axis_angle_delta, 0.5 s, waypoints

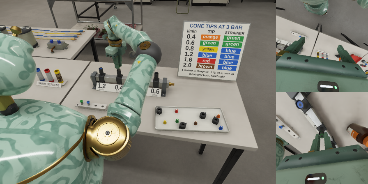R 605 -176 152, 0 1 -100, 87 -50 0, 15. L 291 166 372, 1 0 -100, 0 100 0, 110. Base. Camera -195 -344 674, 75 6 -66, 5 -100 -4

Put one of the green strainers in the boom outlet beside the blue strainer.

right position: 0.0 0.0 -1.6; rotation: -0.56 0.83 -0.07 0.6; gripper: 1.2
left position: -0.1 -0.1 0.0; rotation: -0.51 0.86 0.01 0.5
base: 0.0 0.0 0.0
